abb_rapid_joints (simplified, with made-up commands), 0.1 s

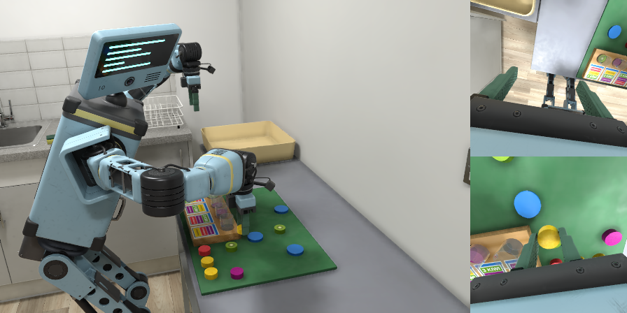R joints 130 69 -108 116 92 -83 43, 437 -353 76, 0 0 -100, 5 -100 0, 34. L joints 145 47 -82 111 -60 109 -110, 397 216 327, 0 0 -100, 0 -100 0, 100. Torso joints 414. Base. Camera 170 -1415 717, 22 91 -35, 97 -25 -4
T_ROB_R: MoveAbsJ [129.6,69.0,-108.3,116.3,92.0,-83.2,43.5], v10, fine, tool0;
T_ROB_R: g_MoveTo 34.3;
T_ROB_L: MoveAbsJ [145.3,47.1,-82.3,110.6,-59.6,108.9,-109.8], v10, fine, tool0;
T_ROB_L: g_MoveTo 100.0;
Set_torso [413.5];
Set_base [0.0,0.0,0.0];

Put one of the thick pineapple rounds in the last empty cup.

T_ROB_R: MoveAbsJ [132.1,65.8,-107.8,120.9,94.5,-84.4,50.9], v300, fine, tool0;
T_ROB_R: g_MoveTo 33.5;
T_ROB_L: MoveAbsJ [145.0,47.2,-82.4,110.8,-59.8,108.7,-109.9], v20, fine, tool0;
Set_torso [415.1];
Set_base [-0.1,0.1,0.0];
